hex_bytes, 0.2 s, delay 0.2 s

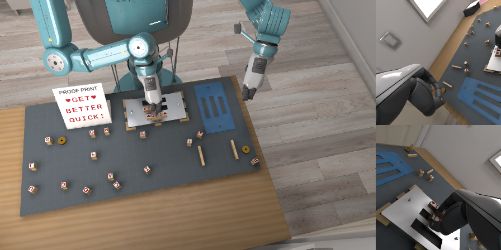R -70 827 464, 1 100 0, 19 0 -98, 7, tips 15 31 124, 15 62 125, 7 44 63. L 209 692 442, 0 100 0, 22 0 98, 0, tips 17 -42 106, 19 -54 107, 7 -44 68. Base. Camera 876, 4 90 43, 100 -5 0

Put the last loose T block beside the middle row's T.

7FD80B7AF7FF7FF7F2EA3800800800800800800800800800800800800800800800FFF800800800800800800800800800800800800
